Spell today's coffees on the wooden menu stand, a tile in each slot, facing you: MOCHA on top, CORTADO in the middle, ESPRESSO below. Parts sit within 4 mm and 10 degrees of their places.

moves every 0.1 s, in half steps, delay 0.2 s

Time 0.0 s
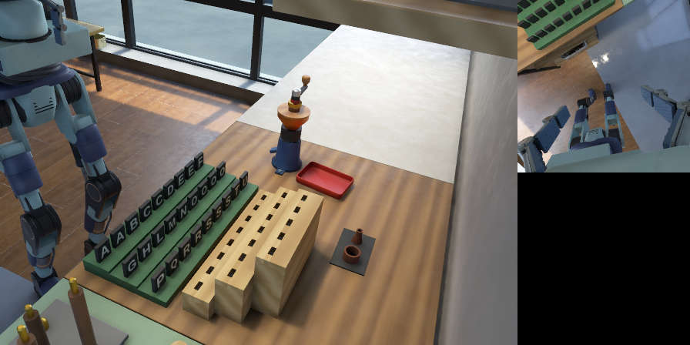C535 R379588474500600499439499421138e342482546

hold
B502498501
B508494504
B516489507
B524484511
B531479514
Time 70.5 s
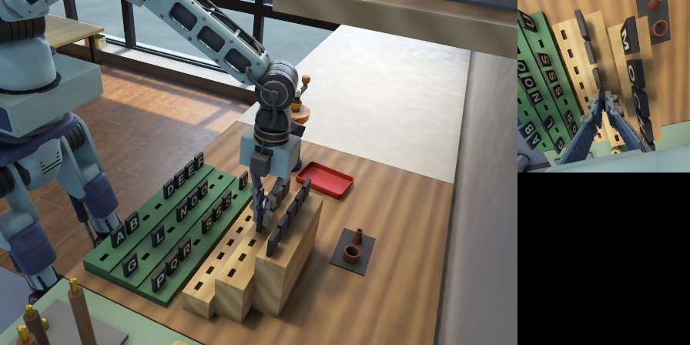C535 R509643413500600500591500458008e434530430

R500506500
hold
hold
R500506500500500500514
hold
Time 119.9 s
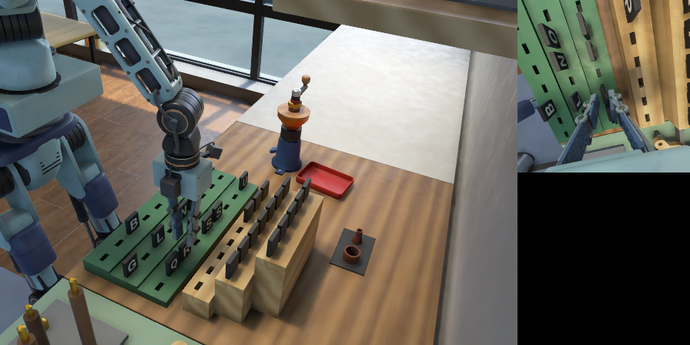C535 R469658411500600501590500457022e417519423

R500518500498500499478
R501508503
R499506502
hold
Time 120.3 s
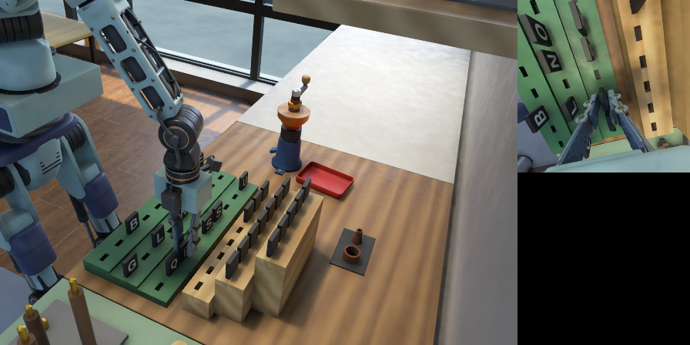C535 R469663412500600500590500457011e420522423

hold
R498490499
R500472500500504500500
R504444500500518500500
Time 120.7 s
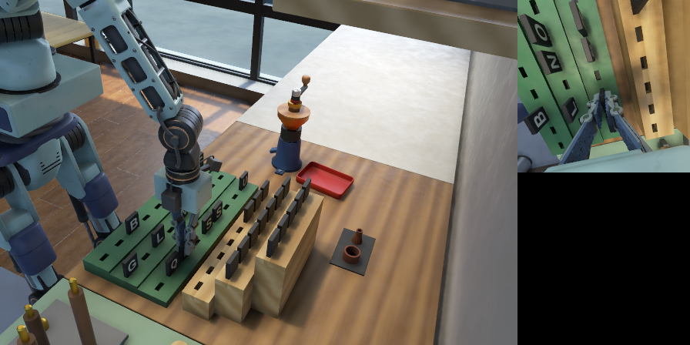C535 R469663412500600500590500457008e419521423

R510422503500538500500
R520414510502566501500
R527418513501592503500
R533438514501604503500
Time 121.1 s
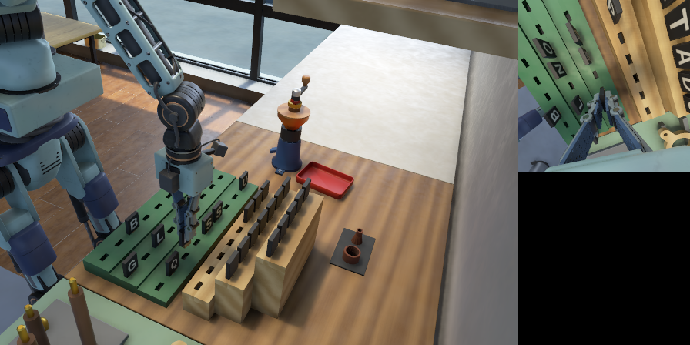C535 R471648412501600500574499433008e415512429

R535460515500606500500
R535482515500606500500
R537494516499606502500
R537500516499606502500
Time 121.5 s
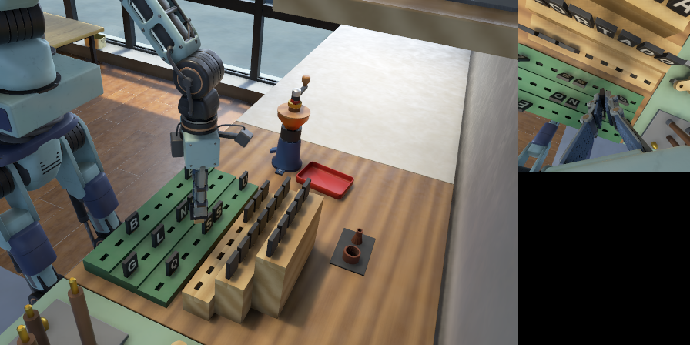C535 R479638416500600500504500400008e420507440

R535502515498608499500
R535500515498608499500
R535500515500606500500
R537502516500606500500
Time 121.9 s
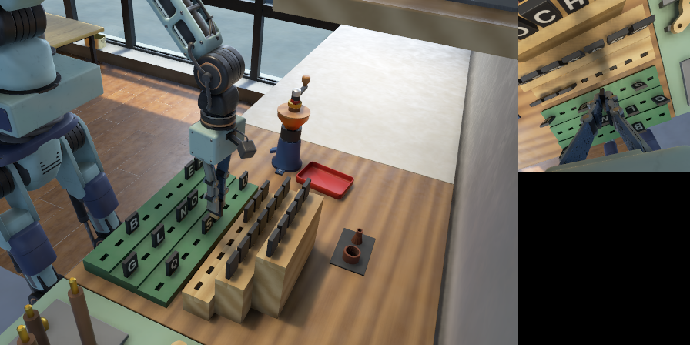C535 R487638419500600500431500428008e428509449

R535500515500606500500
R533500514498606499500
R530500512498602499500e524516532
R522504509500578500500
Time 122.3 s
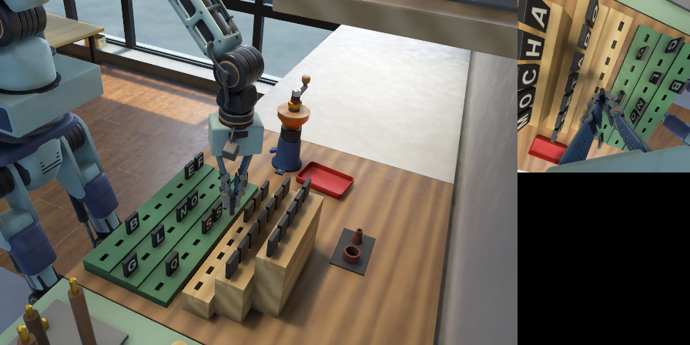C535 R494638422500600500400500500008e435513457

R513504504500552500500
R505506503500528500500
R501506503
hold
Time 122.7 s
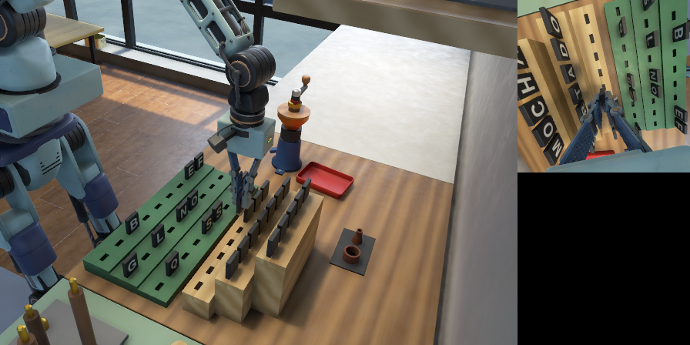C535 R498639424500600500409500542008e439515461

hold
hold
R498516499
R499534497
R499550497
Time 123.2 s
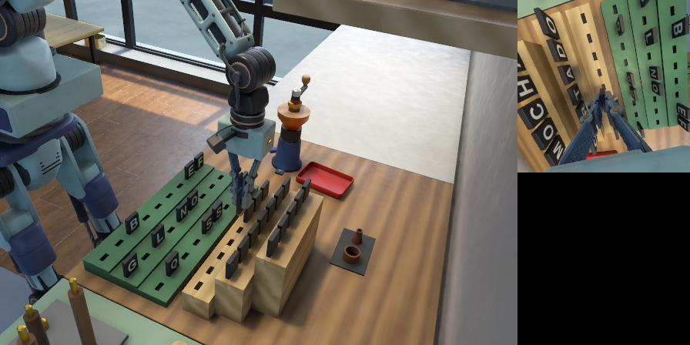C535 R498640424500600500409500542008e439516460

R501552498
R500546500
R500534500
R499522502
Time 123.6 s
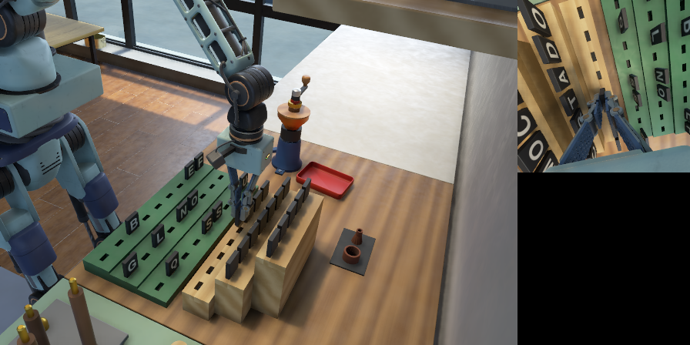C535 R498650423500600500409500542008e443522459

R498518499
R500510500
hold
hold
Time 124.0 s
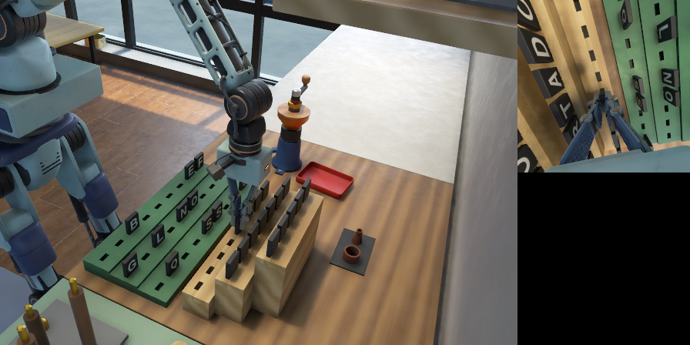C535 R498654424500600500409500542008e444524458

R498506499502500501514
hold
R500504500
hold
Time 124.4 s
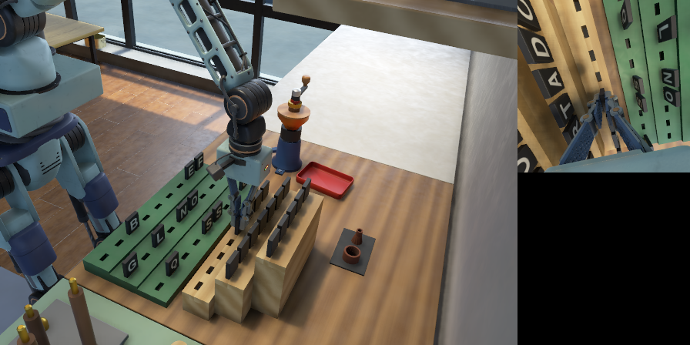C535 R497655423500600500409500542018e444524458

R500488500
R500468500
R499454502
R497450505
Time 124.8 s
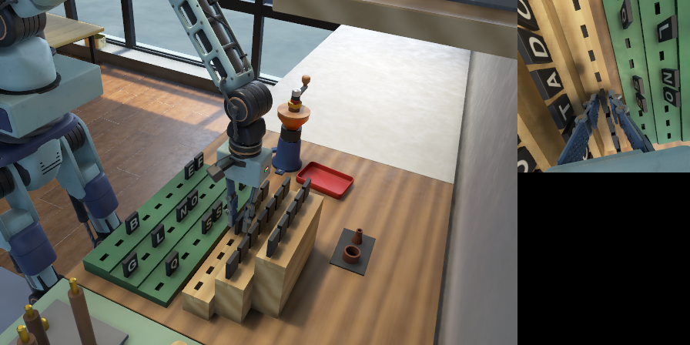C535 R497652424500600500409500542022e443523458

R488466519
R473490540
R457506568
R444510591
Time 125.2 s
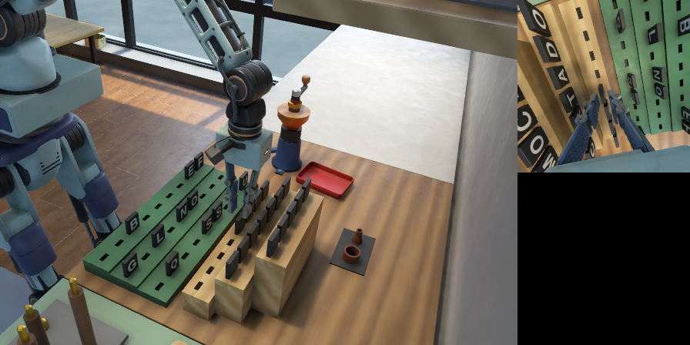C535 R496645426500600500409500542022e439516462

R436510602
R431510607
R432510605
R432510605499500502500
